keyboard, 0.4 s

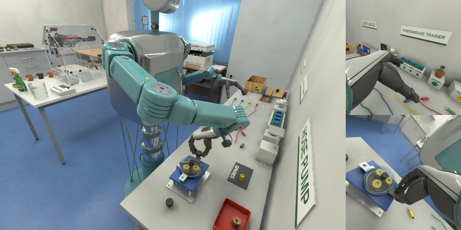R 127 465 512, 0 100 1, -85 0 52, 24, tips 16 27 125, 23 66 125, 6 66 125. L 404 373 933, 33 63 -70, -93 11 -34, 96, tips 15 12 123, 21 -106 124, 4 -106 125. Base. Camera 575, 2 49 87, 100 -4 0

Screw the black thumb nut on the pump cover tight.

R> r1 q5 x17 thumb 0 3 -1 index 0 -2 -1 middle 0 -3 -1
